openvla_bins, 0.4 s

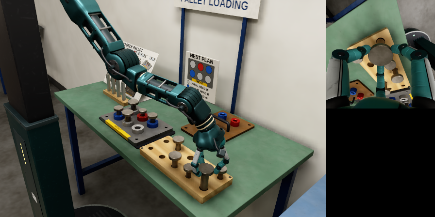R 139 194 912, -2 90 44, -96 -14 25, 49, tips 0 -33 152, 29 17 152, -28 16 152. Base. Camera 1511, 1 -90 -45

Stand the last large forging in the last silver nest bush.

110 75 132 128 102 115 59 128 128 128 128 128 128 127 129 128 128 128 128
